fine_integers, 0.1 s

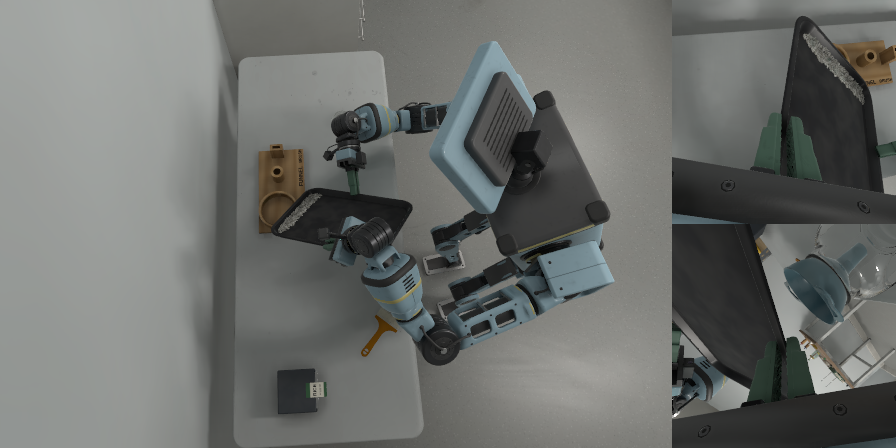R 455 -180 212, 12 96 -26, -48 -17 -86, 8. L 579 8 356, 41 -32 -85, -54 -84 5, 8. Base. Camera 649 393 1562, -8 -34 -94, -97 25 -1
45493,-17970,21224,-17568,5372,2388,753,57889,824,35637,27366,-7867,7456,766,0,0,0

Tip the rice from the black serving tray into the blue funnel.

45612,-17733,20850,-17301,5186,2129,12,57646,447,35984,27359,-8263,7840,0,-1,0,-1
